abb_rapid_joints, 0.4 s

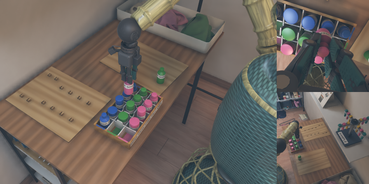R joints 142 2 58 104 -38 -61 63, 559 199 1004, 0 0 -100, 16 -99 0, 19. Torso joints 498. Camera 58 753 1726, 42 -53 -74, -76 -65 3
MoveAbsJ [141.8,1.8,58.5,104.3,-38.3,-60.9,63.2], vmax, fine, tool0;
g_MoveTo 18.9;
Set_torso [497.9];

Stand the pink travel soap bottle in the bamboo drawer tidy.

MoveAbsJ [144.2,-4.9,64.0,102.7,-34.6,-60.6,68.9], vmax, fine, tool0;
g_MoveTo 15.2;
